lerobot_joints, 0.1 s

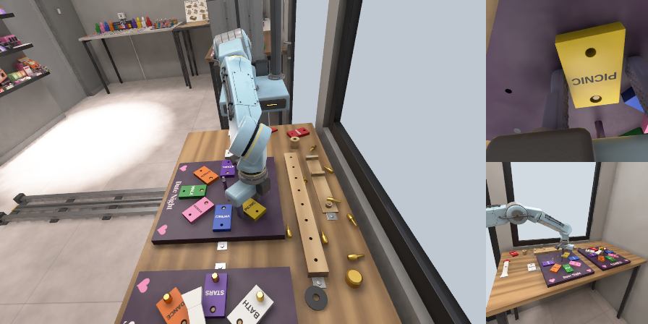R joints 1 72 10 45 -32 75 -57, 763 26 12, 0 0 -100, 69 -73 0, 50. Torso joints 511. Base. Camera 1169 35 471, -78 -6 -62, 1 99 -10
{"j1.pos": 1.4, "j2.pos": 71.7, "j3.pos": 10.4, "j4.pos": 45.3, "j5.pos": -32.3, "j6.pos": 75.3, "j7.pos": -57.5, "grip.pos": 70, "t1.pos": 511.0, "forward.pos": 0.0, "left.pos": 0.0, "turn_left.pos": 0.0}

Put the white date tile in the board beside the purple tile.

{"j1.pos": 1.4, "j2.pos": 71.8, "j3.pos": 10.4, "j4.pos": 45.1, "j5.pos": -32.4, "j6.pos": 75.5, "j7.pos": -57.6, "grip.pos": 80, "t1.pos": 511.0, "forward.pos": 0.0, "left.pos": 0.0, "turn_left.pos": 0.0}
